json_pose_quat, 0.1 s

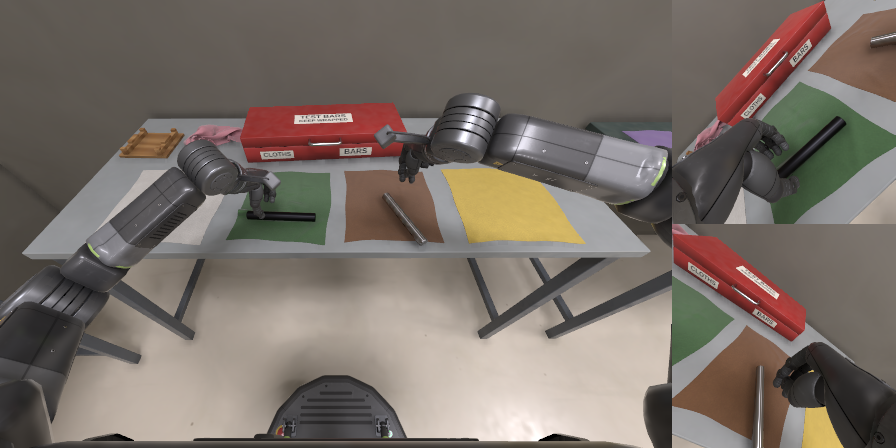R 519 -157 1030, 9 1 -100, 100 -2 9, 0, tips 15 58 116, 23 49 123, 5 42 118, -10 44 56, -22 42 51. L 525 178 935, 0 0 -100, -98 21 0, 40, tips 15 -19 124, 21 -74 125, 4 -75 125, -12 -75 122, -27 -76 109. Base. Head 0 49. Camera 85 0 1395, 64 0 -77, 0 -100 0
{"right": {"position": [0.519, -0.157, 1.030], "rotation": [0.027, 0.712, 0.701, 0.034], "gripper": 0.000, "thumb": [0.015, 0.058, 0.116], "index": [0.023, 0.049, 0.123], "middle": [0.005, 0.042, 0.118], "ring": [-0.010, 0.044, 0.056], "little": [-0.022, 0.042, 0.051]}, "left": {"position": [0.525, 0.178, 0.935], "rotation": [0.000, -0.629, 0.777, 0.001], "gripper": 0.040, "thumb": [0.015, -0.019, 0.124], "index": [0.021, -0.074, 0.125], "middle": [0.004, -0.075, 0.125], "ring": [-0.012, -0.075, 0.122], "little": [-0.027, -0.076, 0.109]}, "base": [0.000, 0.000, 0.000], "head": [0.000, 0.849]}

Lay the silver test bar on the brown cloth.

{"right": {"position": [0.520, -0.159, 1.025], "rotation": [0.027, 0.727, 0.685, 0.033], "thumb": [0.016, 0.048, 0.120], "index": [0.022, 0.050, 0.123], "middle": [0.005, 0.052, 0.123], "ring": [-0.010, 0.040, 0.061], "little": [-0.021, 0.040, 0.057]}, "left": {"gripper": 0.041, "thumb": [0.014, -0.019, 0.124], "index": [0.021, -0.075, 0.125], "little": [-0.027, -0.077, 0.109]}}
